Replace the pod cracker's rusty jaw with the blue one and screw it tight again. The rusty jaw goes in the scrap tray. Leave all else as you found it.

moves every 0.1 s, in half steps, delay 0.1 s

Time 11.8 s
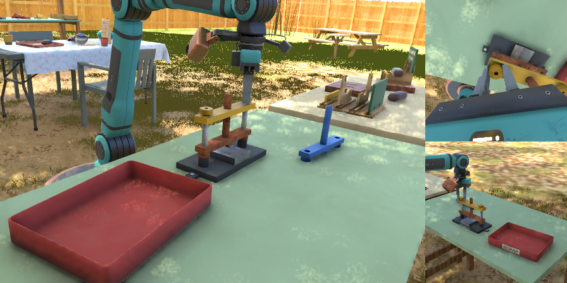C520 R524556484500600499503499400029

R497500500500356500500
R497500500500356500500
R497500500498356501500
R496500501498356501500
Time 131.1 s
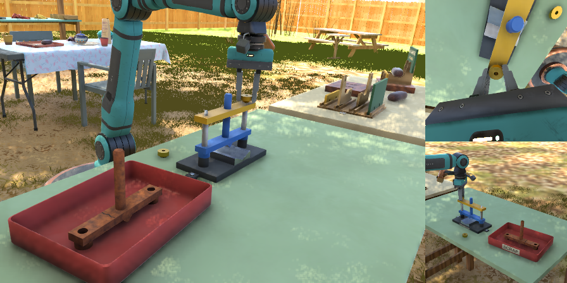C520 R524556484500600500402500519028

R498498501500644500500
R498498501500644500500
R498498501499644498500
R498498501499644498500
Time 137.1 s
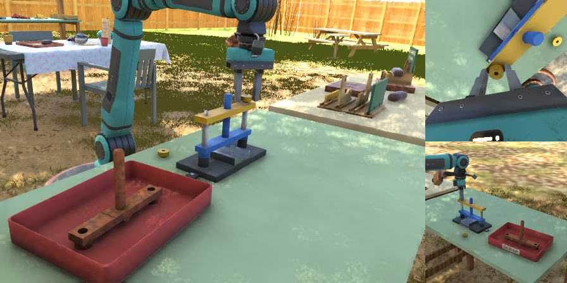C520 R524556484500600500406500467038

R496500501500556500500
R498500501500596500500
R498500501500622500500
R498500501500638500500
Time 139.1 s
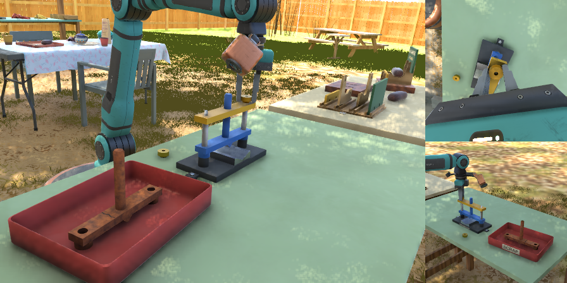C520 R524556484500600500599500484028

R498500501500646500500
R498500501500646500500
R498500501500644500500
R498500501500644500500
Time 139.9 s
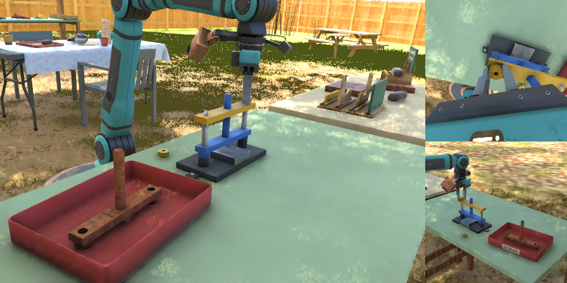C520 R524556484500600499480499402028

hold
R498500501500512500500
hold
hold
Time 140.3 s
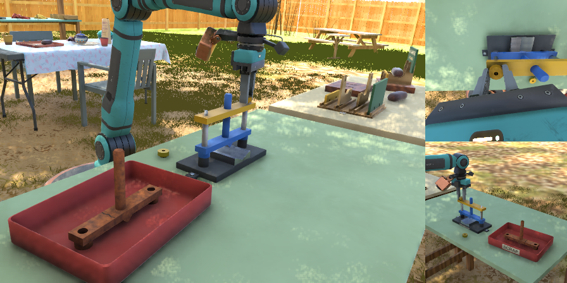C520 R524556484500600499459499409028

hold
R498500501500474500510
R498500501500444500500
R498500501500410500500
R497498500500386500500
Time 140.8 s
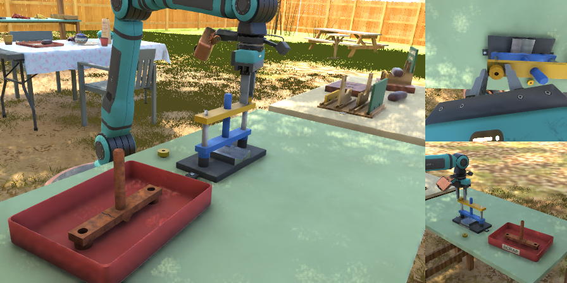C520 R524556484500600500470499405038

R497498500500374500500
R497498500500368500500
R496500501500368500500
R496500501500366500500
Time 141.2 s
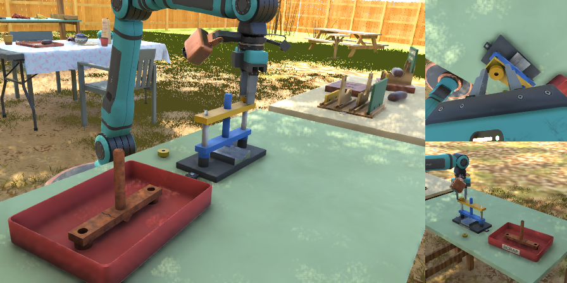C520 R524556484500600500537500407038

R496500501500366500500
R497498500500366500500
R497498500499366498500
R497500500499366498500
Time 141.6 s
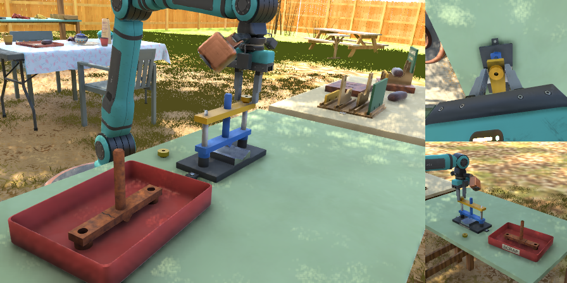C520 R524556484499600500591501459038

R497500500499368498500
R497500500500368500500
R497498500500368500500
R497498500500366500500
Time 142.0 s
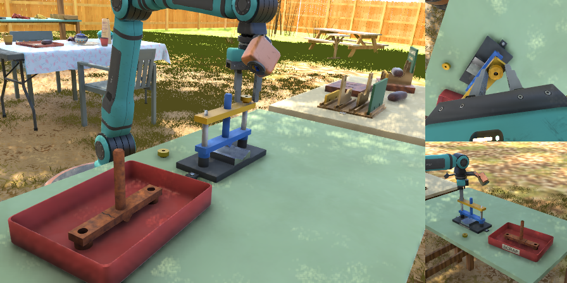C520 R524556484500600500594500534038

R496500501500366500500
R497500502502366499500
R498500501502366499500
R497498500502366499500
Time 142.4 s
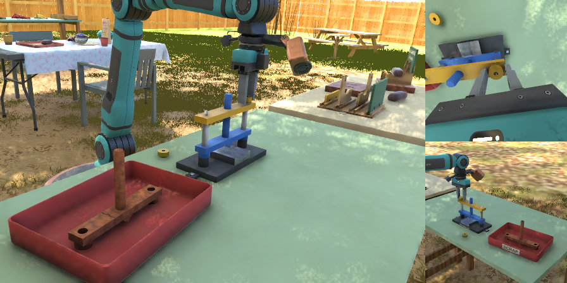C520 R524556484499600499544501590038

R497498500500366500500
R497500500500368500500
R497500500500368500500
R497500500502368499500
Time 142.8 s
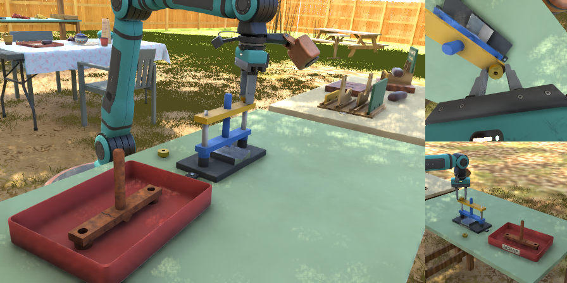C520 R524556484500600499468501595038

R497498500502366499500
R497498500501368502500
R497500500501382502500
R497500500501404502500
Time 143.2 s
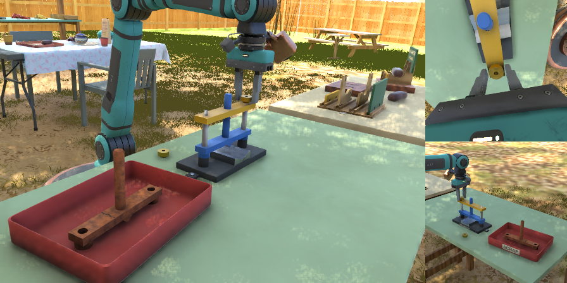C520 R524556484500600499411501546038

R497500500500438500500
R496498501500474500462
R497500502500518500500
R498500501500556500500
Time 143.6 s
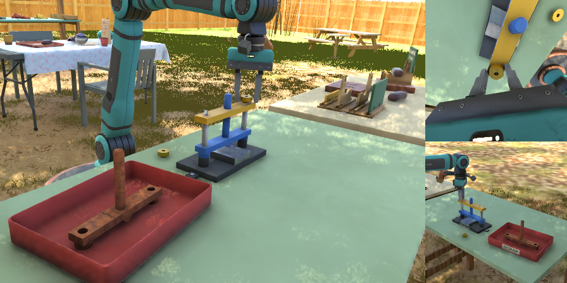C520 R524556484500600499400500505032

R498500501500594500500
R498500501500620500500
R498500501500636500500
R498500501500642500500
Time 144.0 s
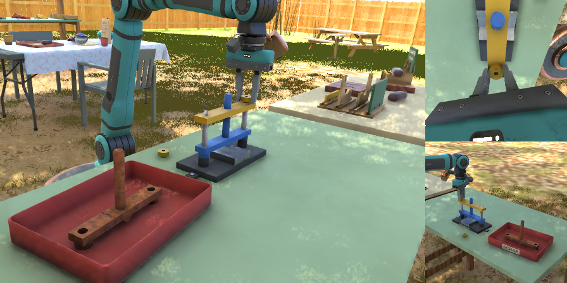C520 R524556484500600500411500546028

R498500501499644498500
R498500501499644498500
R498500501499644498500
R498500501499644498500
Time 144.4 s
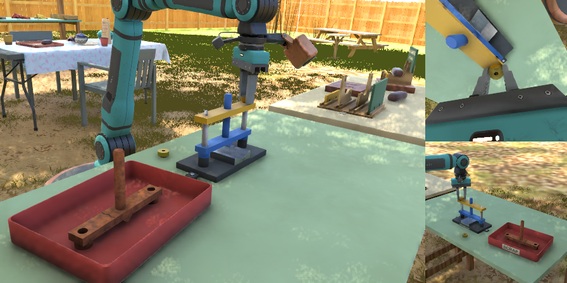C520 R524556484499600500472500596028

R498500501499644498500
R498500501499644498500
R498500501499644498500
R498500501499640498500
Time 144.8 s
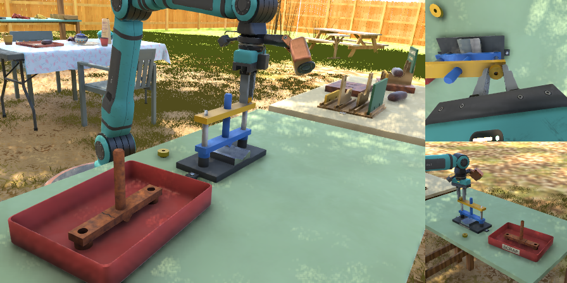C520 R524556484500600500552500586028

R498500501500620500500
R498500501500594500500
R498500501500572500500
R498500501500556500500
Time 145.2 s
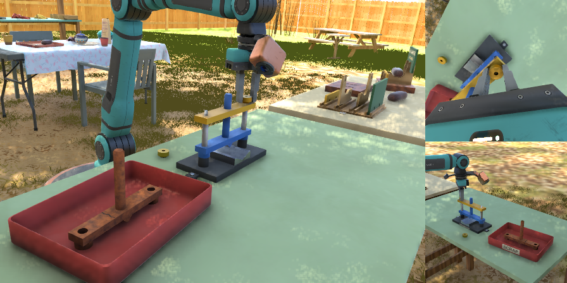C520 R524556484500600500595500531028

R498500501500550500500
R498500501500546500500
R498500501500546500500
R498500501500546500500
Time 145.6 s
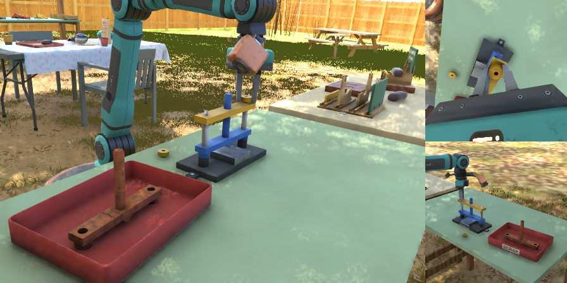C520 R524556484500600500600500501028

R498500501500546500500
R498500501500546500500
R498500501500546500500
R498500501500546500500
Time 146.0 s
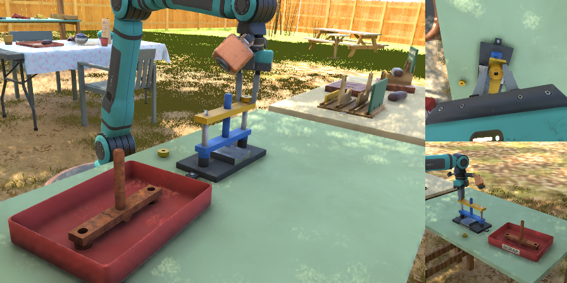C520 R524556484500600500597500475028

R498500501500546500500
R498500501500546500500
R498500501500546500500
R498500501500546500500
